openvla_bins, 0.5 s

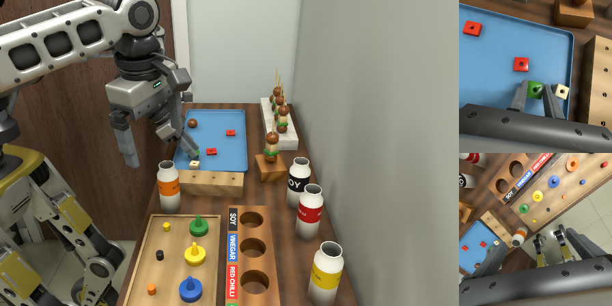R -124 -22 582, 3 80 60, -47 54 -69, 110. L -103 -8 984, 57 70 42, -3 53 -85, 28. Base. Camera 551, 0 -85 -53

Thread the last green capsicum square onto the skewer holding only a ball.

128 128 128 128 128 128 255 161 59 142 128 123 125 56 128 128 128
